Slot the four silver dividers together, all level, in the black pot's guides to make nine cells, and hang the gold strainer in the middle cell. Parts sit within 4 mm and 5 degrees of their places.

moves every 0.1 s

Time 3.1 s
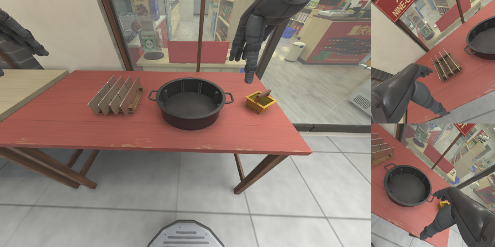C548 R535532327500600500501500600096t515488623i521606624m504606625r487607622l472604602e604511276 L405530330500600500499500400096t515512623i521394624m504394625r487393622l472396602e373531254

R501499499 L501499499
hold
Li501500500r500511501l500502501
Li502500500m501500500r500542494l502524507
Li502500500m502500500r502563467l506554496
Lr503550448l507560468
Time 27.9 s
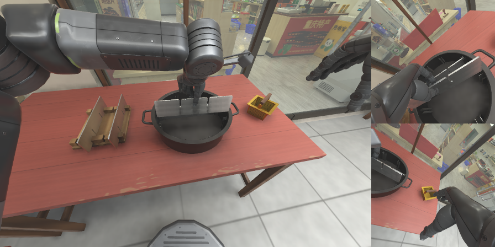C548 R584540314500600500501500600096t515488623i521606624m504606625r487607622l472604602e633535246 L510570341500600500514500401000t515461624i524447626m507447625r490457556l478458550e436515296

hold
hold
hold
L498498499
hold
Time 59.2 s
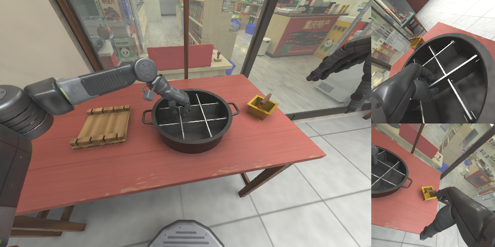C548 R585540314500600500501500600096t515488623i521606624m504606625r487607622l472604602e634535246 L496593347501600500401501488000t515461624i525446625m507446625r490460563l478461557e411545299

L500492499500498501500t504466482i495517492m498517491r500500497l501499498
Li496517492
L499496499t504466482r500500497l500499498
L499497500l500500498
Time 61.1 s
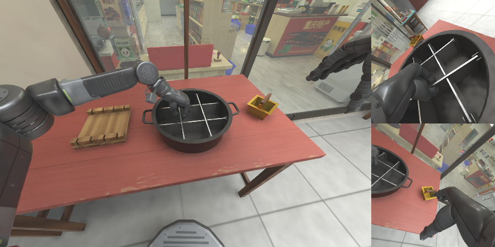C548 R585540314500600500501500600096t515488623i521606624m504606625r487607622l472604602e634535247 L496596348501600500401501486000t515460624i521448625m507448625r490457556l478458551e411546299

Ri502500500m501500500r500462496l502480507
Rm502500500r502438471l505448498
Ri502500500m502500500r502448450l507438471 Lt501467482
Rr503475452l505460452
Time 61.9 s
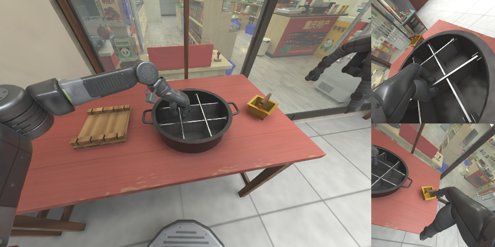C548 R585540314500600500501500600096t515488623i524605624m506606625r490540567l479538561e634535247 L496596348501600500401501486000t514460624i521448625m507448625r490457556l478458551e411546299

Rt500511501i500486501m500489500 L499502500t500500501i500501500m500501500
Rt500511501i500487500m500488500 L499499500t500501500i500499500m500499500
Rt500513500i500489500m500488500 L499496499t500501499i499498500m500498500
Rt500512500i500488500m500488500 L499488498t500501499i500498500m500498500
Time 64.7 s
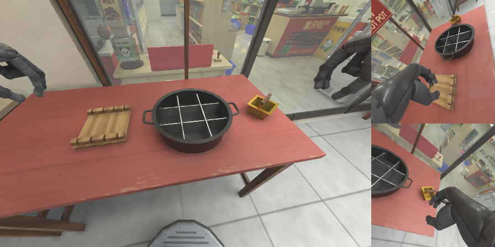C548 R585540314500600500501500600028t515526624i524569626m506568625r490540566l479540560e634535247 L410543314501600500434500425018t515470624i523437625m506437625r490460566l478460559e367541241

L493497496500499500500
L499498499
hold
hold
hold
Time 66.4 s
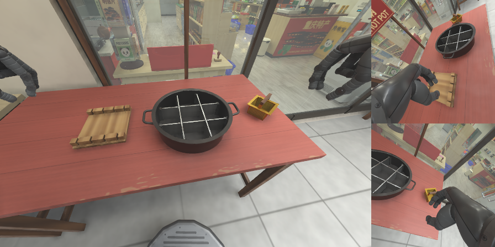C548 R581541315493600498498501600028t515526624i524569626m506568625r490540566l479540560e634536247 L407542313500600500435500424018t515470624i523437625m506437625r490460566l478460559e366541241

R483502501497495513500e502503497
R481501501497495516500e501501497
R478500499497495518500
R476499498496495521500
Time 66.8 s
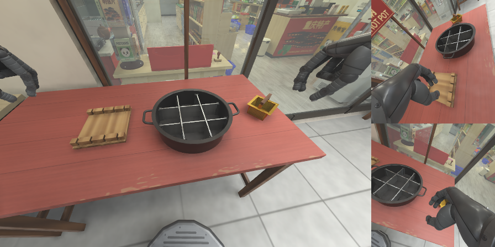C548 R572542315472596493490505599028t515526624i524569626m506568625r490540566l479540560e635537246 L407542313500600500435500424018t515470624i523437625m506437625r490460566l478460559e366541241

R475497496494495523500
R474493494493495524500
R473490492491495526500e501504497
R473488490489496527500e502503495
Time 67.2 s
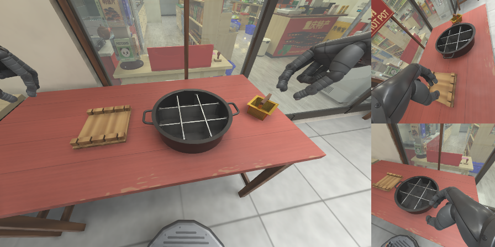C548 R560539313442579480480510598028t515526624i524569626m506568625r490540566l479540560e635540245 L407542313500600500435500424018t515470624i523437625m506437625r490460566l478460559e366541241

R474485488488497528500
R476482486486497529500
R480478487483498530500
R484474490481499531500
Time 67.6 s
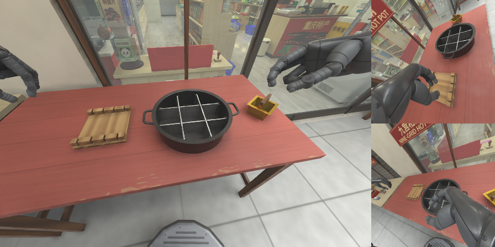C548 R549531307417544465470519594028t515526624i524569626m506568625r490540566l479540560e636543244 L407542313500600500435500424018t515470624i523437625m506437625r490460566l478460559e366541241

R489470494479500532500
R495469499477502533500
R501467505475503534500
R508469511474504534500e503505494
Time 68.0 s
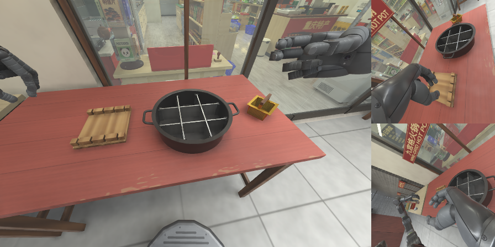C548 R546516307408489462460532586028t515526624i524569626m506568625r490540566l479540560e637547242 L407542313500600500435500424018t515470624i523437625m506437625r490460566l478460559e366541241

R515471518471505534500e503504493
R521477524469506533500
R527484530468507533500
R533492536466508533500
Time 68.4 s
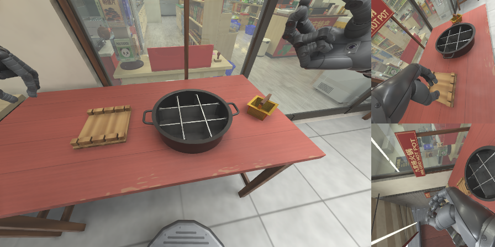C548 R555504318425435487448545573028t515526624i524569626m506568625r490540566l479540560e638549239 L407542313500600500435500424018t515470624i523437625m506437625r490460566l478460559e366541241

R536501540464508532500
R540508546461509533500
R545514556457511535500
R548516564456513536500
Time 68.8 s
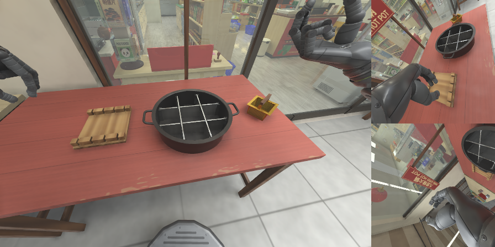C548 R573507340465415539433552553028t515526624i524569626m506568625r490540566l479540560e638551239 L407542313500600500435500424018t515470624i523437625m506437625r490460566l478460559e366541241

R545513565458513535500
R540511560460512535500
R535510552462511536500
R527514542464510535500
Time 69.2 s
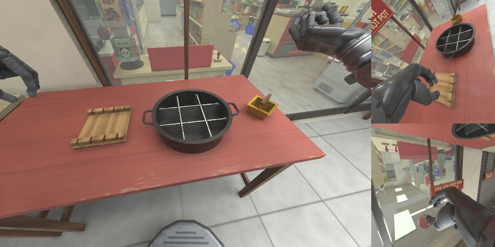C548 R592514367513446583417540538028t515526624i524569626m506568625r490540566l479540560e635549249 L407542313500600500435500424018t515470624i523437625m506437625r490460566l478460559e366541241

R519517534465509536500e487495533
R510521525465508535500e486496532
R502524517466507534500e486497529 L500499499
R496524510467507533500e485496527
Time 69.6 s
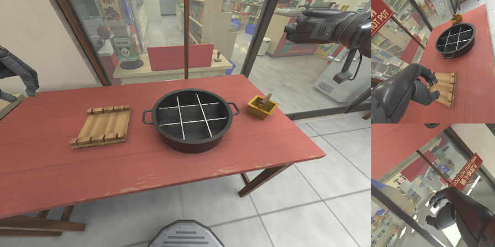C548 R598525379536506593407513535028t515526624i524569626m506568625r490540566l479540560e630547261 L407542313500600500435500424018t515470624i523437625m506437625r490460566l478460559e366541241

R492527505467507531500e484498527
R491528501467506528500e484497524
R494532499467507526500e484499523
R500532498469509523500e485499520
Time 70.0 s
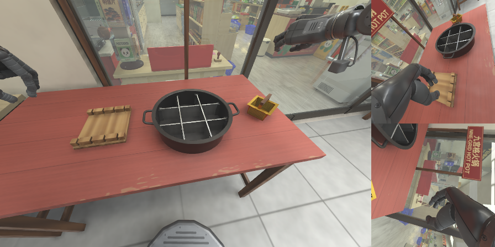C548 R595540380530562573410492543028t515526624i524569626m506568625r490540566l479540560e624546271 L407542313500600500435500424018t515470624i523437625m506437625r490460566l478460559e366541241

R505534497471510519500e486501518
R507532496475510516500e488503515
R506529495478509513500e488504515
R505526494479508511500e488503513
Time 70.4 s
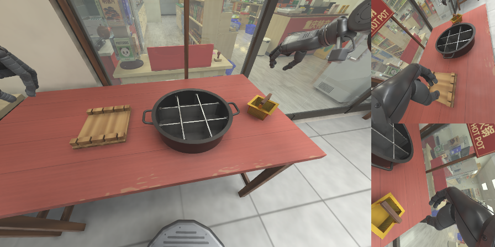C548 R596555377518590540420490559028t515526624i524569626m506568625r490540566l479540560e619547278 L407542313500600500435500424018t515470624i523437625m506437625r490460566l478460559e366541240

R503523493481507510500e489503512
R501521493483506509500
R500517493485505508500
R500513493487505507500
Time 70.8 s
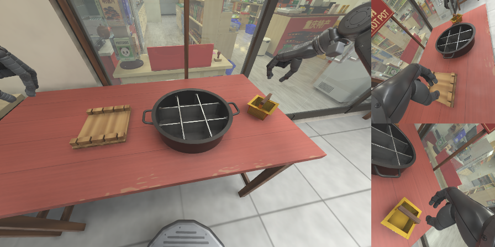C548 R596565374507599515426496568028t515526624i524569626m506568625r490540566l479540560e615548282 L407542313500600500435500424018t515470624i523437625m506437625r490460566l478460559e366541240

R500511493490504506500
R500508494492503504500
R500506495494502503500
R499503497496501502500
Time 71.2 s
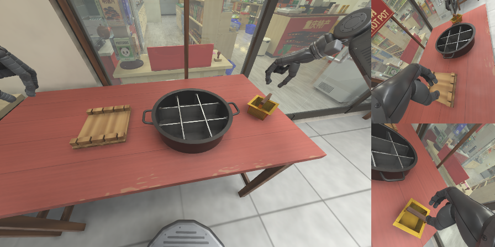C548 R596569371501600502430499571028t515526624i524569626m506568625r490540566l479540560e613549284 L407542313500600500435500424018t515470624i523437625m506437625r490460566l478460559e366541240

hold
hold
hold
hold
R500506497
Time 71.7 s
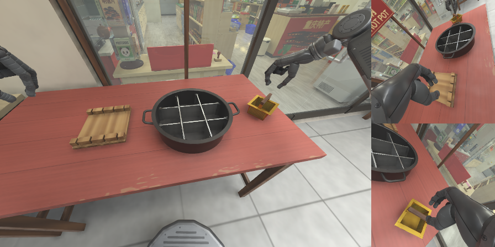C548 R596570371500600500430500572028t515526624i524569626m506568625r490540566l479540560e612549284 L407542313500600500435500424018t515470624i523437625m506437625r490460566l478460559e366541240

R500514496
R500521497
R500523498
R500524499
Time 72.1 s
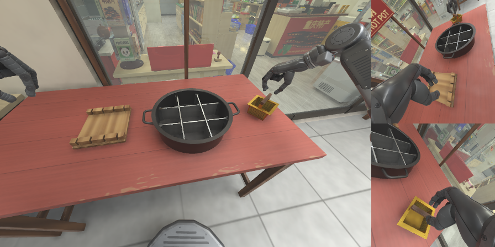C548 R595577370500600500430500572028t515526624i524569626m506568625r490540566l479540560e615553282 L407542313500600500435500424018t515470624i523437625m506437625r490460566l478460559e366541240

R500523499t500503500i500496500m500497500
R500519499t500505500i500494500m500495500
R501513499i500494500m500495500
R501507499t500504500i500493500m500495500
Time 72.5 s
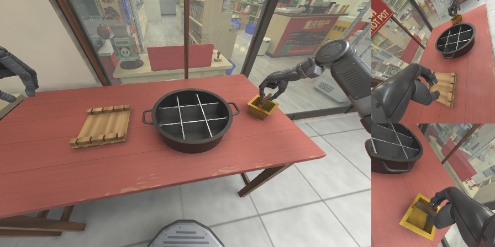C548 R595586370500600500430500572019t515530624i524563626m506564625r490540566l479540560e616558281 L407542313500600500435500424018t515470624i523437625m506437625r490460566l478460559e366541240

R500503499t500503500i500494500m500495500
R500500499t500503500i500493499m500495500
R500500499t500504500i500493499m500495500
Rt500499500i500499499m500495500
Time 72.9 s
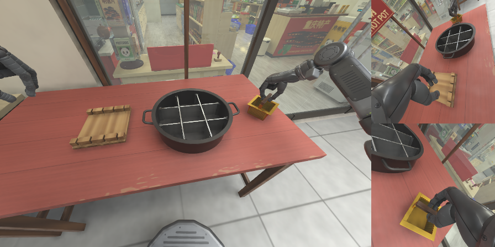C548 R595587370500600500430500572012t515531625i524557626m506558626r490540566l479540560e616558280 L407542313500600500435500424018t515470624i523437625m506437625r490460566l478460559e366541240

Rt500502499i499498499m500499499
Rt500508498i499496499m500498499r500500499l500500499
Rt501514497i499494499m500497498r500500497l500500497
Rt501515496i499493498m500495498
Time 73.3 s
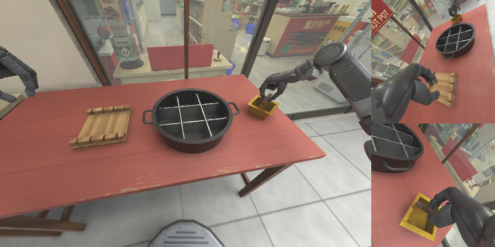C548 R595587370500600500430500572010t515532624i524557626m506558625r490540565l479540559e616558281 L407542313500600500435500424018t515470624i523437625m506437625r490460566l478460559e366541240

R500494499r500500497l501500497
R500485499i498492497m499493497r500500497
R500473499500501501500t502514496r500500497l500500498
R500463499500502500500r500500497l500500498
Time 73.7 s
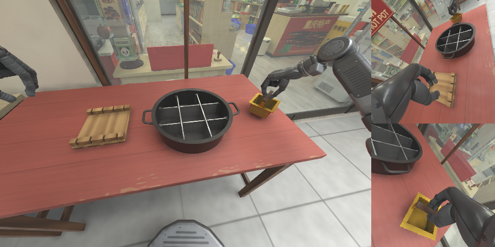C548 R595582370500600500431500572009t515533625i524556626m506557625r491540561l479540555e615556281 L407542313500600500435500424018t515470624i523437625m506437625r490460566l478460559e366541240

R499454499500504500500
R496448498500506500500m500494497r500501497l500501498
R486450495500508500500
R470460492500509500500e498484499
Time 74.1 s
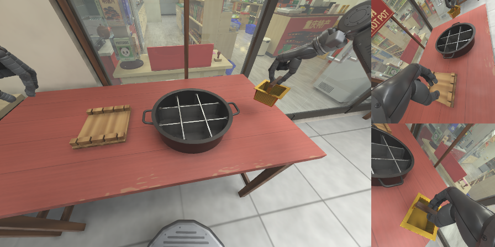C548 R593563369500600500437500577009t515532625i524556626m506557625r491541558l479541553e613547283 L407542313500600500435500424018t515470624i523437625m506437625r490460566l478460559e366541240

R456475489500510500500r499501498l500501498e501491498
R448488487500511500500e501496499
R446496486500511500500
R445498486500512500500r500502499
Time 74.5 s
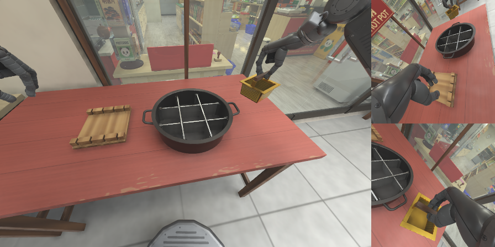C548 R573556365500600500449500586009t515532625i524556626m506557625r490541556l478542551e613545283 L407542313500600500435500424018t515470624i523437625m506437625r490460566l478460559e366541240

R445499486500513501500
R445498486500512501500
R446499486500512501500
R445498486500512500500e477490516
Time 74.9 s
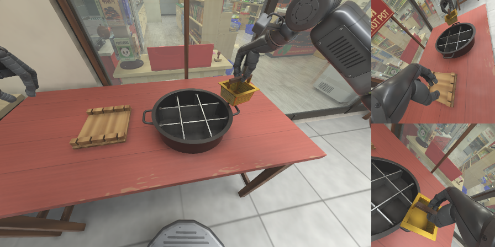C548 R550556360500600500465500594009t515532625i524556626m506557625r490543556l478542551e608544287 L407542313500600500435500424018t515470624i523437625m506437625r490460566l478460559e367541240

R446498486500511500500e473487517
R445498486500511500500e468487518
R447499487500510501500e465489518
R447499486500509501500e462489517
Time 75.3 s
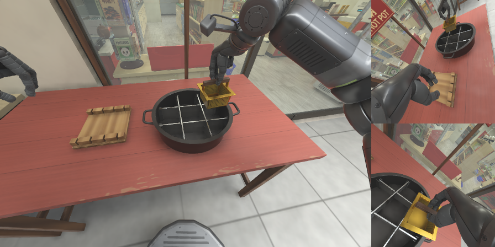C548 R526556354500600500480500598009t515532625i524556626m506557625r490543556l478542551e596539294 L407542313500600500435500424018t515470624i523437625m506437625r490460566l478460559e367541240

R454503488500507500500
R463508490500505500500
R475514493
R487515496
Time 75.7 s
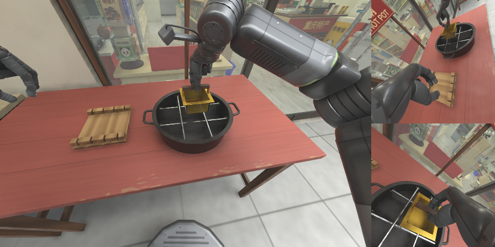C548 R510560351500600500488500599009t515532625i524556626m506557625r490543556l478542551e584538299 L408542313501600500435500424018t515470624i523437625m506437625r490460566l478460559e367541240

R495512497
hold
hold
hold
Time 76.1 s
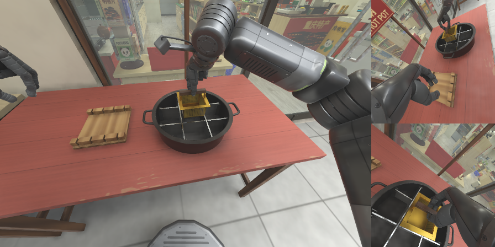C548 R509564350500600500487500599009t515532625i524556626m506557625r490543556l478542551e583540300 L408542313500600500435500424018t515470624i523437625m506437625r490460566l478460559e367541240

hold
hold
R503498500
hold
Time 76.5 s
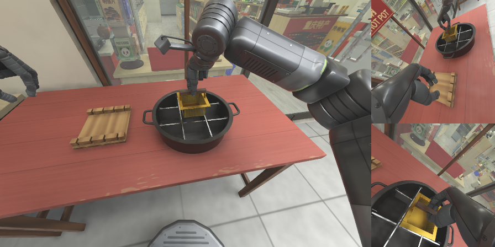C548 R509564350500600500487500599009t515532625i524556626m506557625r490543556l478542551e584540300 L408542313500600500435500424018t515470624i523437625m506437625r490460566l478460559e367541240

hold
hold
R500505498501502501500
R500511497501503501500
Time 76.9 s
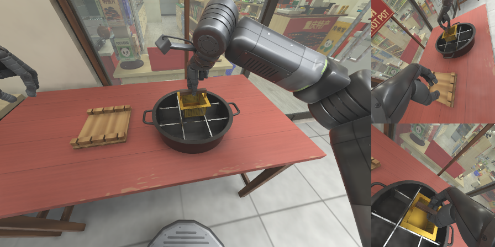C548 R509564350499600500488500599009t515532625i524556626m506557625r490543556l478542551e584540300 L408542313500600500435500424018t515470624i523437625m506437625r490460566l478460559e367541240

R501516498501502501500
R501517499
R501518499
R501518498e503508500
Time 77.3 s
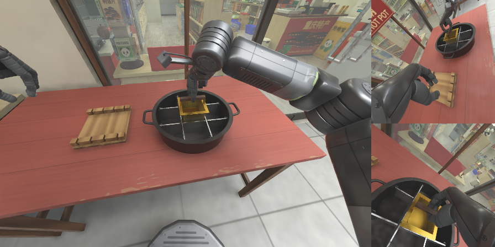C548 R509572350499600501490499600009t515532625i524556626m506557625r490543556l478542551e585545300 L408542313500600500435500424018t515470624i523437625m506437625r490460566l478460559e367541240

R501519499t503515495e503507500
R501518499
R501516499
R501512499
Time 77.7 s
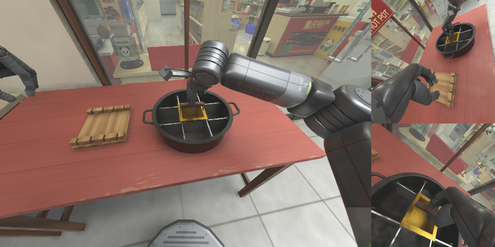C548 R509580350499600501490499600009t515533624i524557626m507557625r490543556l478542551e586548300 L408542313500600500435500424018t515470624i523437625m506437625r490460566l478460559e367541240

R501506499
hold
hold
Rt502511497i499494498m499496498
R501497499t501504499i500498499m500498499
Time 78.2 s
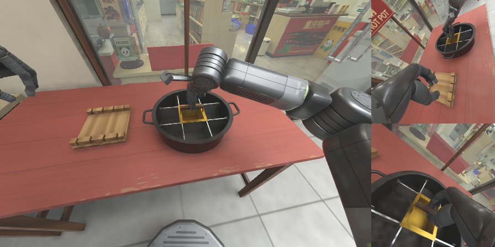C548 R509582350499600501490499600010t515533624i524557626m506558625r490543556l478542551e587549300 L408542313500600500435500424018t515470624i523437625m506437625r490460566l478460559e367541240

R501496499t500499500i500501500m500501500
R501494499t500499500i500501500
R501488499t500498500i499502500m500502500
R502481499t500498500i500502500m500502500
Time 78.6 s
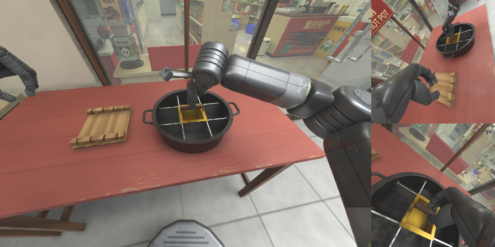C548 R509580350499600501490499600013t515530625i524559626m506559625r490543556l478542551e586548300 L408542313500600500435500424018t515470624i523437625m506437625r490460566l478460559e367541240

R504470497t500495500i500507500m500506500r500499501l500499501
R507463495t500491500i500512500m500511500r500499502l501498503
R516460488t500492500i500512500m500511500r500498506l500498505
R526461481r500499504e520479488
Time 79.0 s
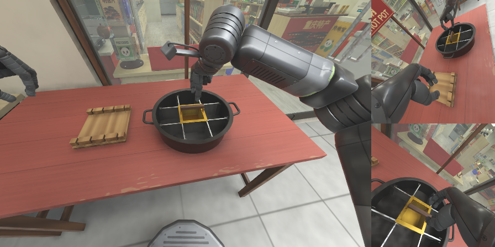C548 R513564347499600501490499599034t515522625i524571626m506571625r490541560l478539555e588541299 L408542313501600500435500424018t515470624i523437625m506437625r490460566l478460559e367541240

R535468475t500499500
R540475472r500498503l501500502
R539481472r500498503
R534483476r500499503l501500502
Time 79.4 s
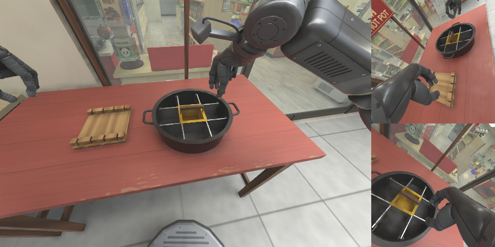C548 R528554336498600502490498600036t515521625i524573626m506572625r490539563l479539557e601537291 L408542313500600500435500424018t515470624i523437625m506437625r490460566l478460559e367541241

R527487480r500500502l500500502
R521490485
R512494491r500501501l500500501
Rr500501501
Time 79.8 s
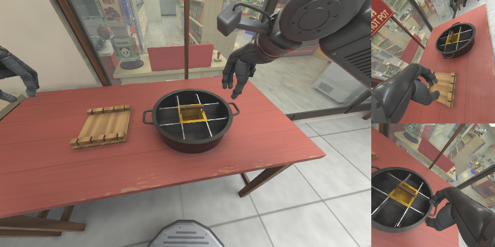C548 R535551331499600501490498600036t515521625i524573626m506572625r490540565l479539559e608537286 L407542313500600500435500424018t515470624i523437625m506437625r490460566l478460559e367541241

R501499499
hold
hold
hold
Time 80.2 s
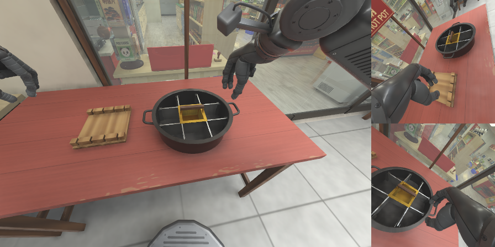C548 R535551331499600501490499600036t515521625i524573626m506572625r490540566l479539559e608537286 L407542313501600500435500424018t515470624i523437625m506437625r490460566l478460559e367541241

hold
hold
hold
hold
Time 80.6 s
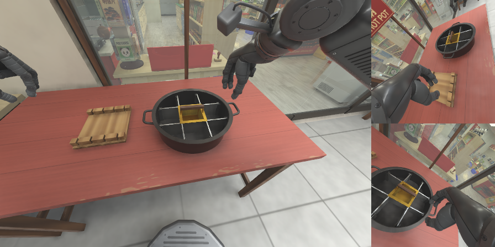C548 R535551331499600501490499600036t515521625i524573626m506572625r490540566l479539559e608537286 L407542313500600500435500424018t515470624i523437625m506437625r490460566l478460559e367541241

done
